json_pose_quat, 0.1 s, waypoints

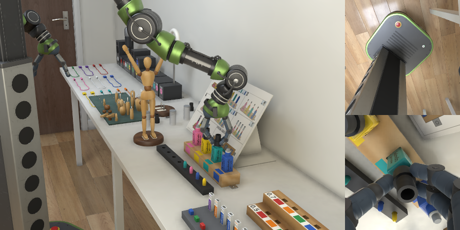R 273 -652 119, 3 -7 -100, 41 -91 8, 15, tips 0 -17 145, 12 16 146, -12 16 146. L 235 159 244, 0 0 -100, 57 -82 0, 126, tips 0 75 145, 12 -74 147, -12 -74 147. Base. Camera -922 -1284 697, 77 53 -34, 57 -82 1
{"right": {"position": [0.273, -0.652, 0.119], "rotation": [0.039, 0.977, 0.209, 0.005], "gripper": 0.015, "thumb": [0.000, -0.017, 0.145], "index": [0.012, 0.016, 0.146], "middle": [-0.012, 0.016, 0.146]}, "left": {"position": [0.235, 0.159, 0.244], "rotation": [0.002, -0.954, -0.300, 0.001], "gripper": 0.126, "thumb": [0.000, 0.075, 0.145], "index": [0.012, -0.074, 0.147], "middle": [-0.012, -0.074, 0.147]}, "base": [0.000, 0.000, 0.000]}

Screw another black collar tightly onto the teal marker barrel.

{"right": {"rotation": [0.036, 0.991, -0.126, -0.004], "gripper": 0.001, "thumb": [0.000, -0.004, 0.140], "index": [0.012, 0.007, 0.143], "middle": [-0.012, 0.006, 0.142]}, "left": {"position": [0.235, 0.160, 0.244], "rotation": [0.002, -0.954, -0.300, 0.000]}, "base": [0.000, 0.001, 0.000]}
